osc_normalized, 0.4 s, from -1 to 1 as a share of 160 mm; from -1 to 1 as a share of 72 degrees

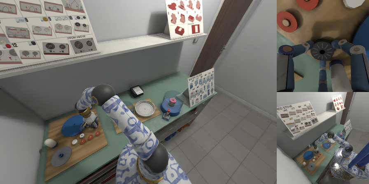R 525 245 885, 0 0 -100, 94 35 0, 48, tips 0 -31 146, 27 15 146, -29 17 147. Base. Camera 12 110 1622, 63 -36 -69, -50 -87 0

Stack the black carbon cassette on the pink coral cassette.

[-0.052, -0.210, 0.365, 0.000, 0.000, 0.000, 0.54, 0.000, 0.000, 0.000, 0.003, 0.007, 0.001, 0.000, 0.000, 0.000, 0.000, 0.000, 0.000]
